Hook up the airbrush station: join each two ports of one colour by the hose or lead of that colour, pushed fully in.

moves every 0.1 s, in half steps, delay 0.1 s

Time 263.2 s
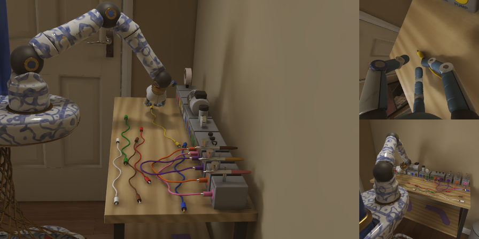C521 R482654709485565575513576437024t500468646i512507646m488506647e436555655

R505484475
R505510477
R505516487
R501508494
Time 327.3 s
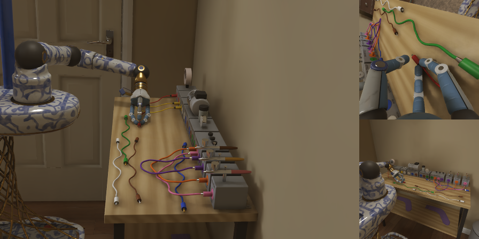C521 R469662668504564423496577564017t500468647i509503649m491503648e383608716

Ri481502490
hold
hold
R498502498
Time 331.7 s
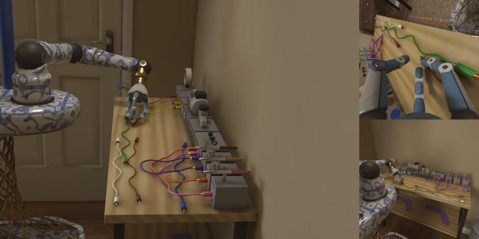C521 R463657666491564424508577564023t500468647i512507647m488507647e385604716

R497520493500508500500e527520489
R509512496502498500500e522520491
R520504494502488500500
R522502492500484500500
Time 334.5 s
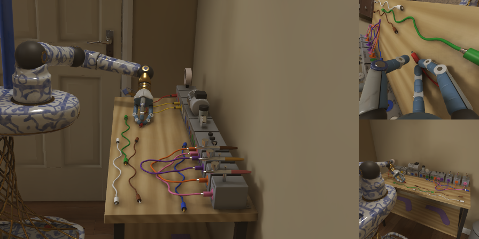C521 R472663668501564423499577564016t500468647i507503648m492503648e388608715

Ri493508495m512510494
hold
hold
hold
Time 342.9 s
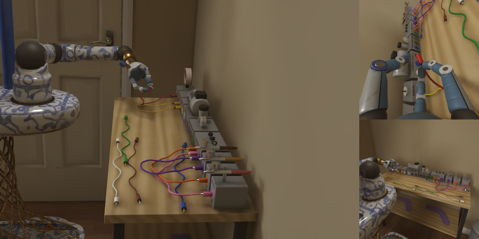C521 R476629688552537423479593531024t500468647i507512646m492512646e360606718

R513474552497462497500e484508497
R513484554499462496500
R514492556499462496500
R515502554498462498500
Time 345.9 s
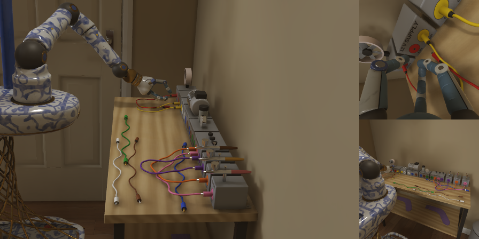C521 R495653731583552519449585488016t500468647i506500645m498510644e383562711

R514496493
R507502497
R504504501
R506506501
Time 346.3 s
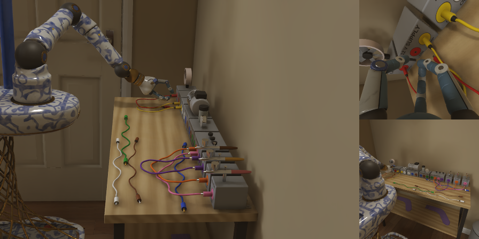C521 R497653730583552519449585488016t500468647i506500645m498510644e385562711

R506506499
R504504499
R504502499500500498500
R505500495501500496500
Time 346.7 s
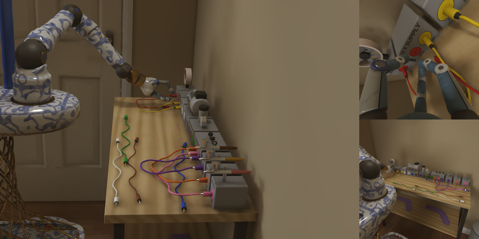C521 R499654731583552519449585488016t500468647i506500645m498510644e386563711

R506502493502500490500
R506504493501500486500
hold
R499498496501500496500
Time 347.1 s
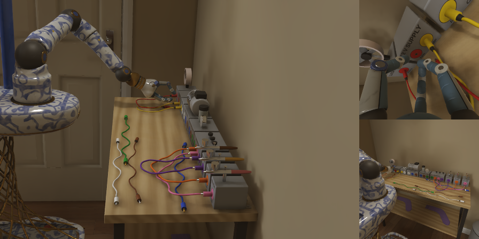C521 R500655731586546520455589488016t500468647i506500645m498510644e384568713

R499498494
hold
Ri509509501m486499502
Ri508508500m486500500
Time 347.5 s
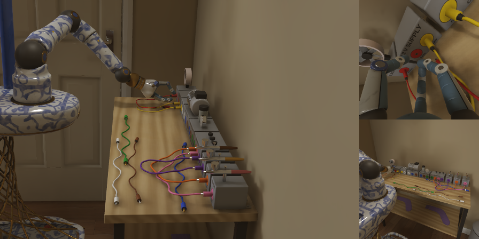C521 R500655731587546520456589489016t500468647i507501645m497510645e383570714

Ri509507499m486502500
Ri512507500m486506501
Ri514508501m485508502
Ri515509502m486508501
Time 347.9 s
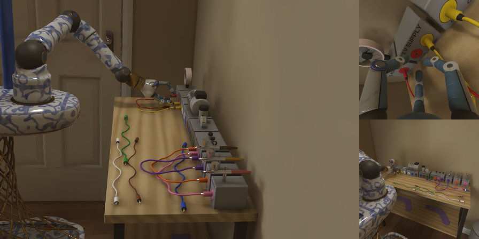C521 R500655731587546520456589489036t500468647i519510645m479512646e383570714

Ri512507501
hold
hold
hold
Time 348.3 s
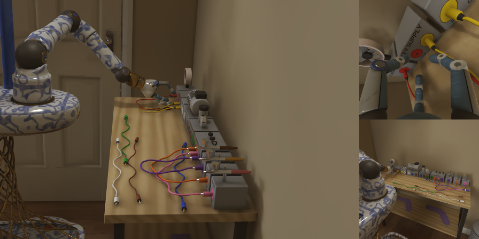C521 R500655731587546520456589488053t500468647i530517646m468518646e383570714

hold
hold
R488488491499500506500
R476476489497500512500
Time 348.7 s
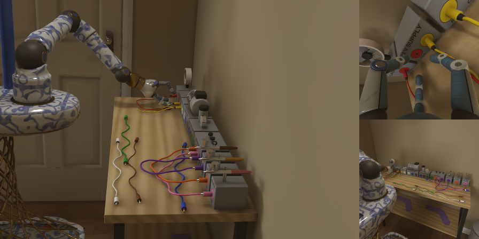C521 R500655731586546520455589488054t500468647i530517646m467519646e383570714

R473466490496502520500
R475464493494502529500
R477462491493500533500
R479460491495500534500
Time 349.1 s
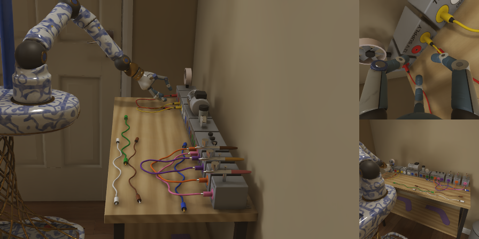C521 R494648730577561517441579486055t500468647i533518646m467519646e385554707

R481458492493500533500
R483460492493500531500
R487468493495500525500
R491476496496500520500
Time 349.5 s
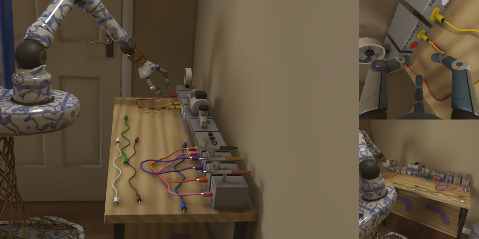C521 R490641729561578514424563482056t500468647i533518646m467519646e391538693

R495486497
hold
hold
hold
hold
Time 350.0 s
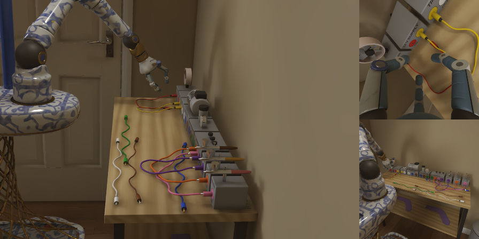C521 R489639729556582513420558481056t500468647i533518646m467519646e394534688

Ri491495500m508495500
Ri490495503m510494503
Ri489494502m510494502
Ri488493500m512493500
Ri488493498m513493498
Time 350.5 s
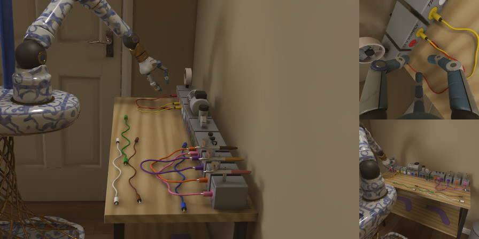C521 R489639729556582513420558482043t500468647i524514649m475514649e394534688

Ri491495498
hold
hold
hold
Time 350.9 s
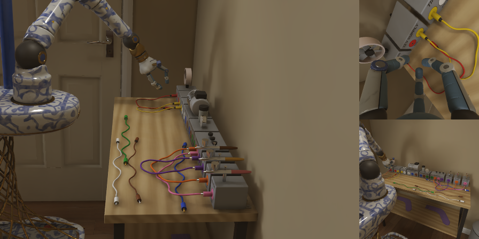C521 R489639729556582513420558482024t500468647i512507647m488507647e394534689

R476500478501498494500
R453502461504496489500
R436508447506496483500
R429522440505496478500
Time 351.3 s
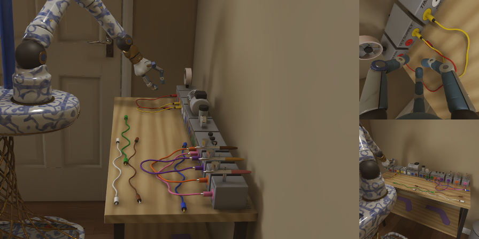C521 R483639724560578515424562481024t500468647i512507646m488507647e389532688

R432540444505496478500e451538555
R443556451507498479500e472556564
R461556461506498483500
R473544474503498488500
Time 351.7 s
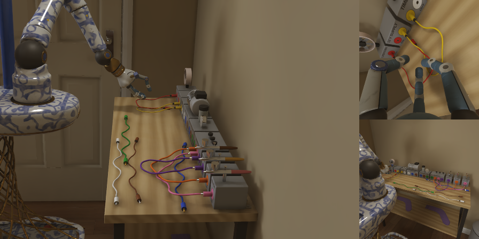C521 R470648713571567520435574483024t500468647i512507646m488507647e379534694

R487524485
R495508493
hold
hold
hold
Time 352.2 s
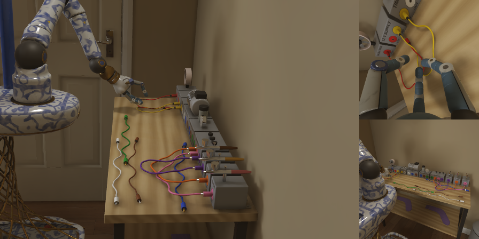C521 R467652711574564521438576483024t500468647i512507646m488507647e378540699

hold
R499502496
R500502498
R500502498
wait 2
R502502517499508506500
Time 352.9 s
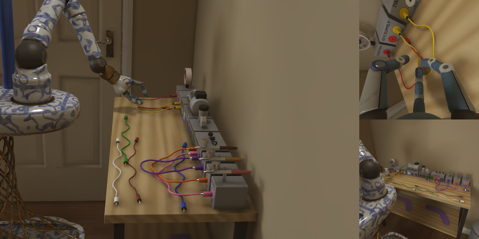C521 R467652711573565521438576483024t500468647i512507646m488507647e378541700

R504504540497516512500
R504506558496522518500
R506506567495526522500
R509508573496528526500
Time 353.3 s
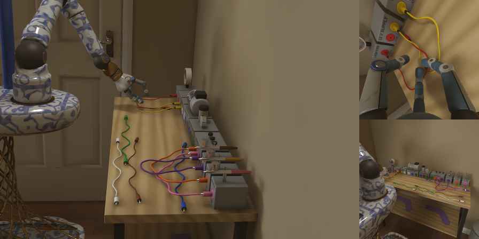C521 R468653719570571513430571488024t500468647i512507646m488507647e374542701

R508510569497528524500
R506518550498524520500
R503528533501518516500
R503530513502510511500
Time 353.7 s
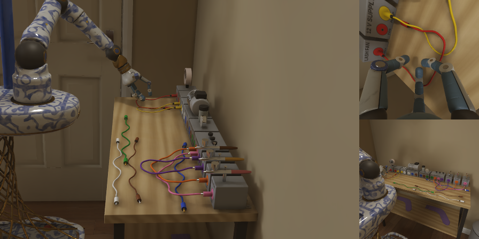C521 R470656734557582498418557502024t500468647i512507646m488507647e371552708

R503524503501504504500
R501512496
R499504496
hold
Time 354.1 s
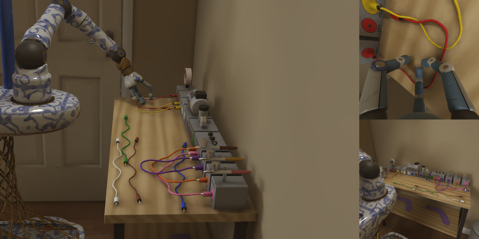C521 R470661736553585496415553506023t500468647i512507646m488506646e375557710

Ri500501501
R497502497m500502501
R482502506e488542520
R466502517i501502501m499503501e473544521
R454502523i501504502m498504502
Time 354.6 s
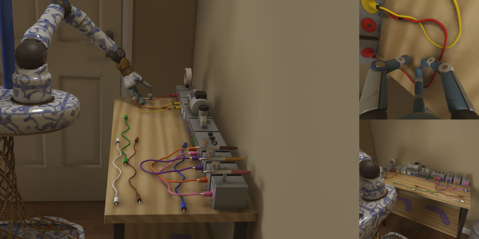C521 R469662737553585496415553506022t500468647i511505646m489506646e373557711

R454502523
R452502522
R452502524
R452502524
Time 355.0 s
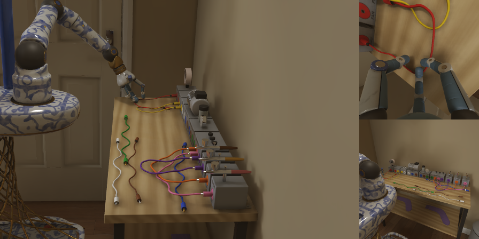C521 R459661743553585496415553506022t500468647i511505647m489506647e364559712

R456502523i500502499m500501500
R478492509i501503499
R504480493i501505498
R515466487i501502500
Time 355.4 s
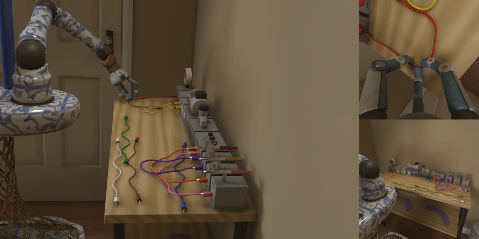C521 R452661747553585496415553506022t500468647i511507646m489504646e358560712

R513454488i500499501e515506505
R508452490e511508504
R506458491e513508505
R503476495e514518509
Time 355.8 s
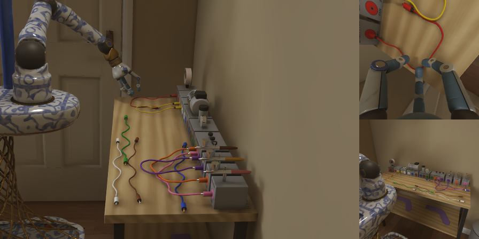C521 R455652745552585496415553506023t500468647i512508647m489506647e359554709

Re515528516
R498498498
hold
hold
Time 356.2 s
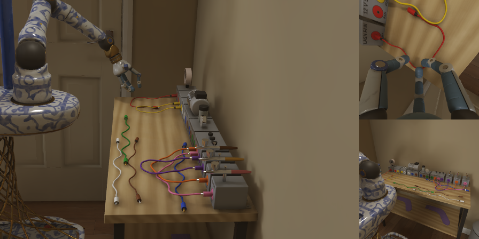C521 R456649745553585496415553506023t500468647i512507647m489506647e359552708

hold
hold
R497498497
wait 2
R499500496
hold
R503498486501500496500
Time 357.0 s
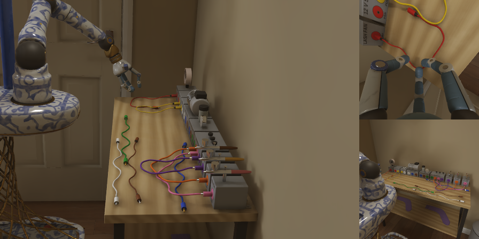C521 R455649745553585496415553506023t500468647i512507647m489506647e358552708

R513494470501500488500
R525492452498500481500
R532492435497500475500
R538498428498500471500
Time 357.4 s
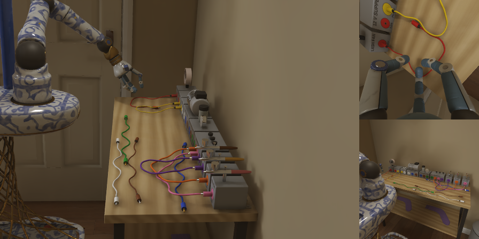C521 R460648738561579495421561506023t500468647i512507647m489506647e356553708

R538510428498500471500
R531518439499500475500
R522520454499500484500
R513516470500500490500
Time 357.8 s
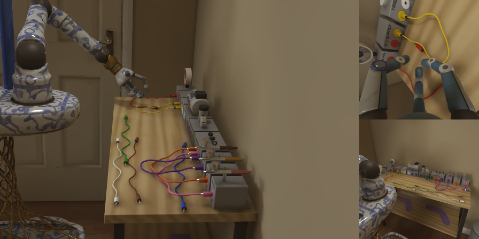C521 R468650724574567495434575505023t500468647i512507647m489506647e353558710

hold
hold
hold
hold
R518506494
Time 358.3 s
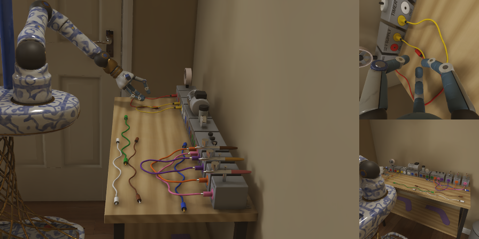C521 R469652722576564495436577505023t500468647i512507647m489506647e353562712

R537512492
R547514492
R547514490
R539518490500502500500
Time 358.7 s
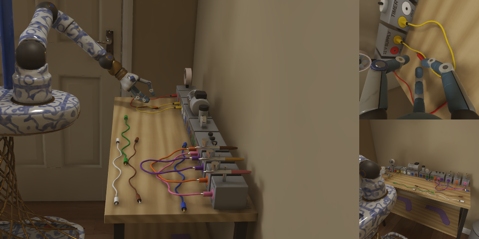C521 R476654721576564494436577505023t500468647i512507647m489506647e360563713

R528524492
R513524495
R504518499
R496510509500492498500
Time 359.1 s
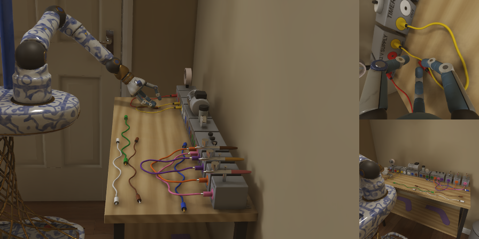C521 R482658720576564493436576505023t500468647i512507647m489506647e368567715

R493504521502484500500m500501500
R493500525502480500500
R493500525500480500500
R493500525500482500500
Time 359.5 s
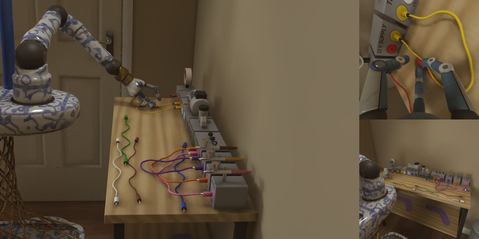C521 R482660725577564501436577499023t500468647i512506647m488506647e369565714

R493498523502482500500
R487498512
R484496499
R482500496
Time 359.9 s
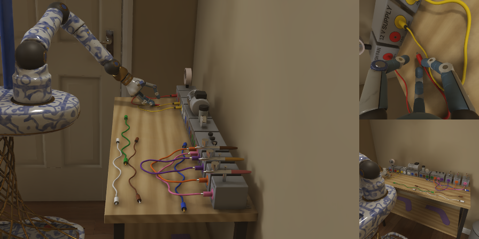C521 R480660730576564510436577492023t500468647i512507647m489507647e371562713

R483504494
R485508495
R491510496
R495510497
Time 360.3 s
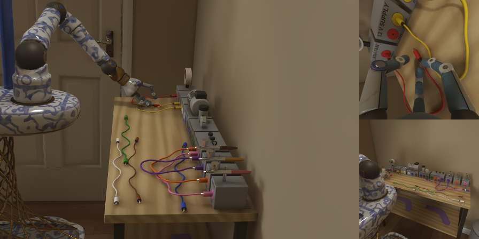C521 R477660730576564510436577492023t500468647i512507647m489507647e368562713

R497506495
hold
Rm499502500
R498502498m499503500
Rm499504500e510522508
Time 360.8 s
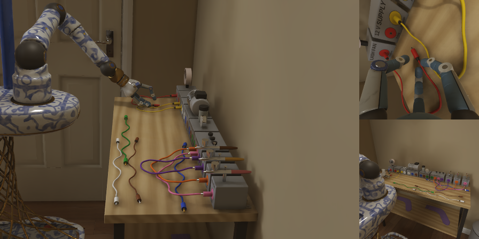C521 R476662729576564510436577492022t500468647i512505646m488506646e368563713

Rm499505501
Rm499505502
Rm499506503
Ri494498499m501503502
Rm510497500
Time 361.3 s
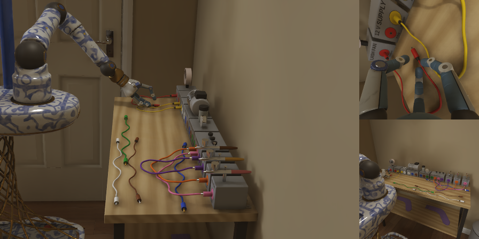C521 R476662730576564510436577492022t500468647i512505646m489506646e368562713

Rm511496499
R501502494m512496498
Rm513495495
Rm511495493
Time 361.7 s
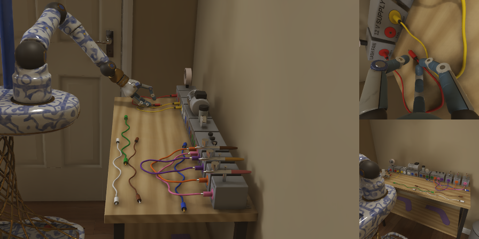C521 R476662730576564510436576492016t500468647i510502647m495503648e368562713

Rm505498494
Rm501500496
Rm499500498
Ri495501499m499501500
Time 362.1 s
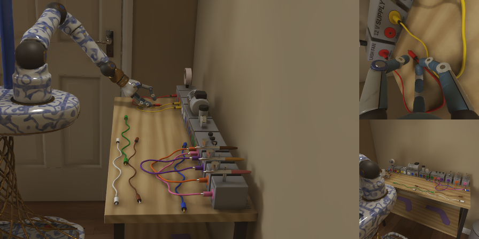C521 R476662729576564510436576492015t500468647i510502647m496502646e369562713

hold
hold
hold
hold
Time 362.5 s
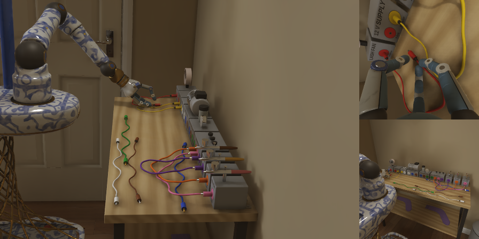C521 R476662729576564510436576492016t500468647i509502647m493503646e369562713

hold
Ri503504500m495504501
hold
hold
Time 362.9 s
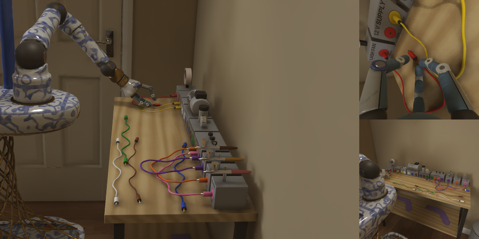C521 R476662730576564510436576492017t500468647i509503647m492504646e369562713

Rm495504501
Rm493505501
Rm492506502
Rm492507503
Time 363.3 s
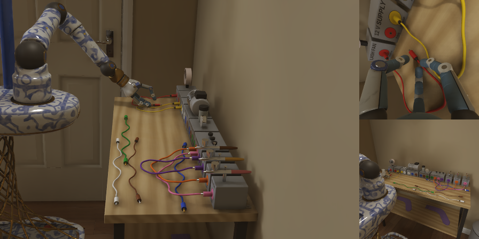C521 R476662730576564510436577492021t500468647i510504646m489506646e369562713

Rm494508504
Rm496508504
Rm498508504
Rm500508504
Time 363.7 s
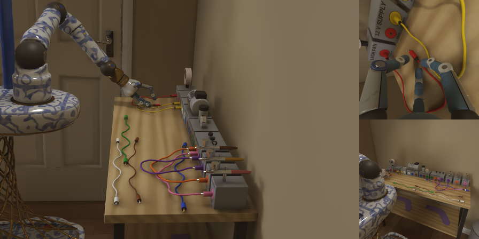C521 R476661729576564510436577492023t500468647i511505646m486507646e369562713

Rm501508503
Rm501508502
Rm501508501
Rm500509500
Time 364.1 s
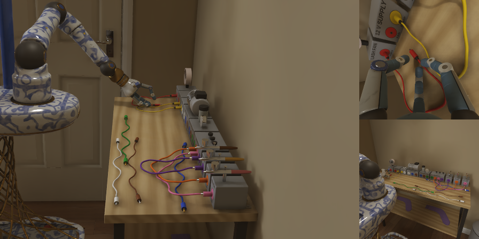C521 R476661730576564510436577492023t500468647i512505646m489506648e368562713

R503504495m500509499
R516496493
R527488489498502500500m499508499
R522498491m498504500
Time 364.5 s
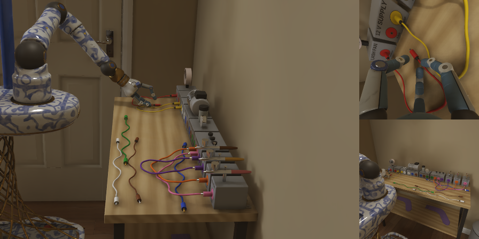C521 R477661730576564510436577492024t500468647i511506647m489510646e370562713

R510512494m498497501
R503512497m499493502
Rm499491503
Rm499493502
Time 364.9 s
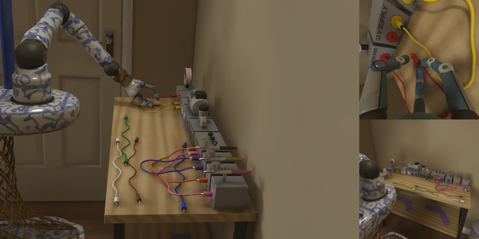C521 R480662729576564509436577492023t500468647i511506647m489507645e372563713

Ri501503501m499497502
Ri502505501m501503500
Ri502506502m501505499
Ri503507502
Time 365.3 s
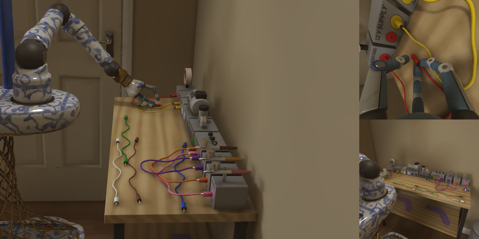C521 R480662729576564509436576492022t500468647i511505646m487502648e372563713

Ri503508502m500503499
Ri501504502m507498498
Ri491498500m512495497
hold
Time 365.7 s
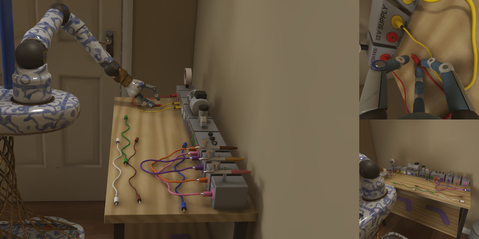C521 R480662729576564509436577492022t500468647i511506646m490505646e372563713

Rm505498498
Rm506499496
Ri493500499m507500495
Rm508501494
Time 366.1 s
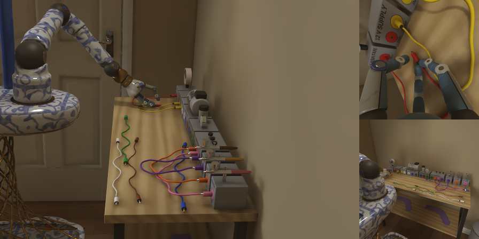C521 R480662729576564509436577492016t500468647i508503648m493502647e372563713

Ri493500499m509502493
Ri493500498m509502495
Rm510503496
Ri494499498m512503497
